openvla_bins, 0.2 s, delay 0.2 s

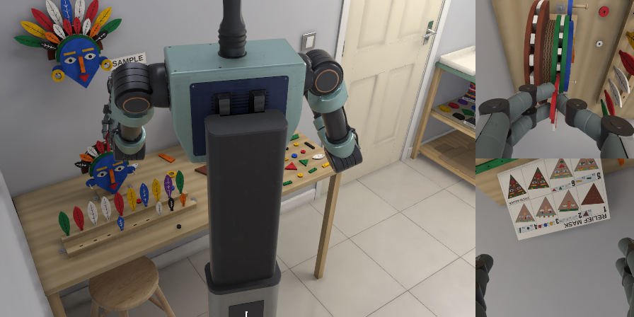R 118 -278 1679, -36 7 93, -93 10 -36, 126, tips 0 -75 146, 12 74 147, -12 74 147. L -484 -83 1682, -33 82 47, 51 58 -64, 0, tips 0 8 144, 12 -8 146, -12 -8 146. Base. Camera 1979, 1 -81 -58

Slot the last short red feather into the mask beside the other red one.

128 128 128 128 128 128 255 128 128 128 128 128 128 128 128 128 128 130 129 128 128 128 0 128 128 128 128 128 128 128 128 128 128 128 128
